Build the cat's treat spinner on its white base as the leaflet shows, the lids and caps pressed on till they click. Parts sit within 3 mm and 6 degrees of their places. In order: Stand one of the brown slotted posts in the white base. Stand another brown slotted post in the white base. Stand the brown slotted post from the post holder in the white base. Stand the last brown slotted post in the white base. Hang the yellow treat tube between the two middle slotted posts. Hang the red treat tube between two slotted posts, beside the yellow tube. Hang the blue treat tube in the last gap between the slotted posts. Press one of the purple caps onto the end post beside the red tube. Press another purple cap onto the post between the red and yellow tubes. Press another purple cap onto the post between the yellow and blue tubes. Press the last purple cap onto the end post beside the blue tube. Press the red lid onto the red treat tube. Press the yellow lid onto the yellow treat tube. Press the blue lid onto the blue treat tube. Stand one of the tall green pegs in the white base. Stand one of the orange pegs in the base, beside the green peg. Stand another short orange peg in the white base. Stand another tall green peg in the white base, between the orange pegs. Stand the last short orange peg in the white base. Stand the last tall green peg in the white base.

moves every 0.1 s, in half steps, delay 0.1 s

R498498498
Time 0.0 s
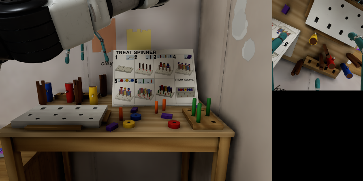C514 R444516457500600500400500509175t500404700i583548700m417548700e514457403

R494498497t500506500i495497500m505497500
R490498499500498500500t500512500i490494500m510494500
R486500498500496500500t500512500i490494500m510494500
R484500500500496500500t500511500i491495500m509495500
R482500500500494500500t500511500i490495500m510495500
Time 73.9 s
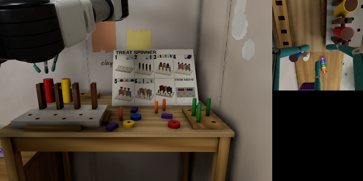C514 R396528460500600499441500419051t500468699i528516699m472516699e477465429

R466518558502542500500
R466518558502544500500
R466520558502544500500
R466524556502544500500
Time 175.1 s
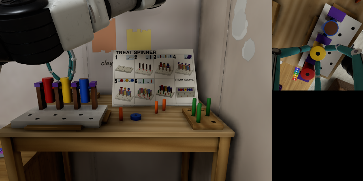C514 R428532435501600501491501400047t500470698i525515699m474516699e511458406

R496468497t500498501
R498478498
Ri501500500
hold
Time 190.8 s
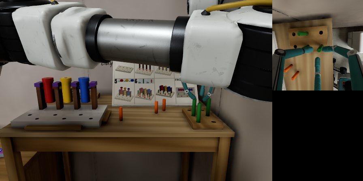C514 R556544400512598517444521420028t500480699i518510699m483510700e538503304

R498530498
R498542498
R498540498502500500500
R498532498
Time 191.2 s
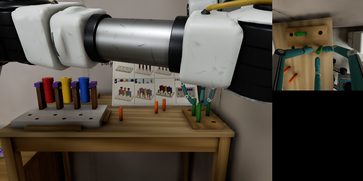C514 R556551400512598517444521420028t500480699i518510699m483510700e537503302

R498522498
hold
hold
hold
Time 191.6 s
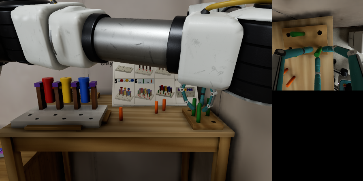C514 R556554400512598517444521420028t500480699i518510699m483510700e536503301

hold
Rt500505500i495497500m505497500
Rt500511500i491495500
Rt500505500i496498500m505497500
Rt500505500i496498500m505497500
Rt500503499i496498498m506497498
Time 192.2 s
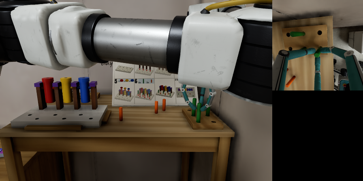C514 R556554400512598517444521420014t500487700i511507700m488507700e536503301

Rt500508497i490494496m510494496
Rt500511496i485492494m514492494
hold
hold
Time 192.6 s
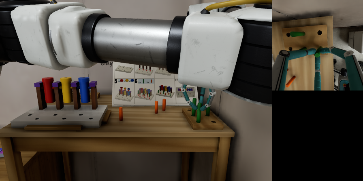C514 R556554400512598517444521420010t500490699i510506699m490506699e536503301

Rt500509497i487492495
hold
hold
R498490500
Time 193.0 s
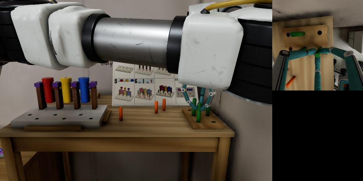C514 R556554400512598517444521420009t500490699i510506699m490506699e536503301

R498480500e502506502
R496466497e503504508
R494460499e505502509
R480460499e505498511
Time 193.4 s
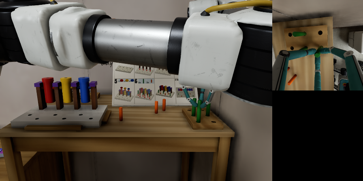C514 R556550400512598517444521420009t500490699i510506699m490506699e537503302

R461466503
R439472504500500502500
R425478506
R412482507497500504500
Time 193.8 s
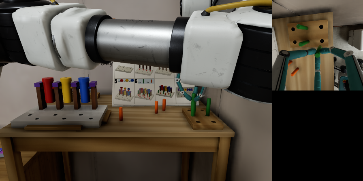C514 R549545401512598518443521420009t500490699i510506699m490506699e538503304

R404486508497500504500e510496519
R394486508499500506500e511498526
R386488511499500506500e510496532
R377486512499500506500e515490540
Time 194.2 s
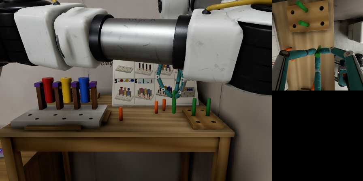C514 R529543403509598517443519420009t500490699i510506699m490506699e540501309

R371488511499498506500e518484551
R367490511499498506500e518482559
R367490511499500506500
R367492511499500506500
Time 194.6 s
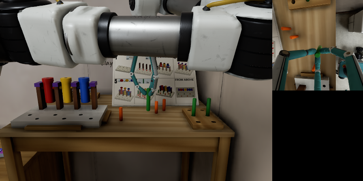C514 R509541405507598517443517420009t500490699i510506699m490506699e543499317

R367492511499500506500
R367494511499500506500
R369494511499500506500
R369494511499500508500
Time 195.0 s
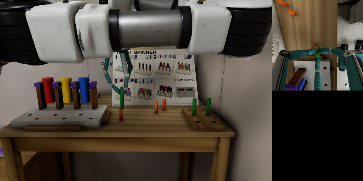C514 R485540407504599516442516420009t500490699i510506699m490506699e546492336

R367494513e483456631
R367496511499500508500m514494495e470450637
R367496511e457448644
R367498511497500506500e445452644
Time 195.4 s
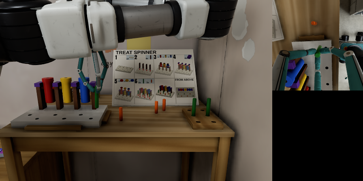C514 R462540410501599516442513420009t500490699i510506699m491506699e543483363

R367498511499498506500
R367498513499498506500
R367498511499500508500
R368500509
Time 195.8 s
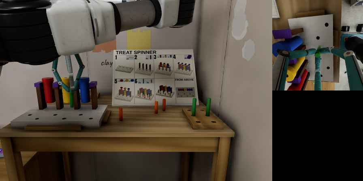C514 R438540412498599515442511419009t500490699i510506699m491506699e529474392

R369502511499500506500e398472603
R374506510501498506500e395476589
R382508509501500506500e400482573
R396508506501500506500
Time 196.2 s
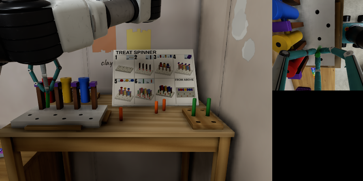C514 R415541414495599514441509419009t500490699i510506699m491506699e508467413

R414510507i485493494
R441514504499500504500
R464518501
R482514500
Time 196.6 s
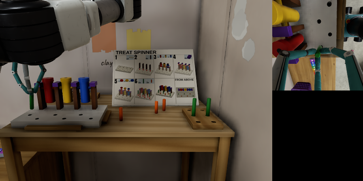C514 R401543416493599514441507420009t500490699i510506699m491506699e492466423

hold
hold
hold
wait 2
R498502498500500502500
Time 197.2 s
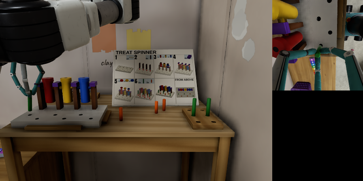C514 R399545416493599514441507420009t500490699i510506699m491506699e491467424

R498506498
R498510500497498504500
R498512500
R498512500497500504500
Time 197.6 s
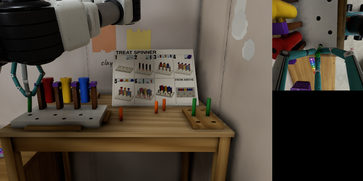C514 R399546416491599513441505419009t500490699i510506699m491506699e492468424

R498512498498500502500
R496510497
R498506498
R500502498
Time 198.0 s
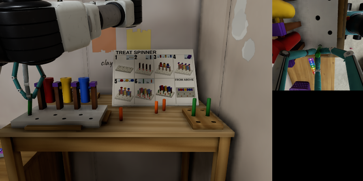C514 R399549416490599512441503419009t500490699i510506699m491506699e493471424

R498500498501500494500
R490500499500500486500
R482500500501500480500
R478500499501500480500
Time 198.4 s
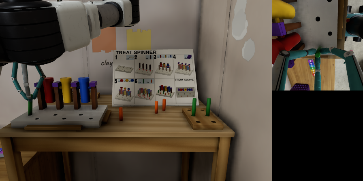C514 R399549416496599511442507419009t500490699i510506699m491506699e487469427

R480502497500500482500
R482504498500500484500
R488508498500500488500t500508497m513492494
R492510499
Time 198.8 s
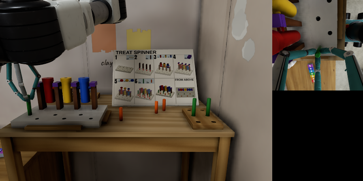C514 R396550416506599511443513419009t500490699i510506699m490506699e477467430

R496512497
R498512498
R498512498
R498512500
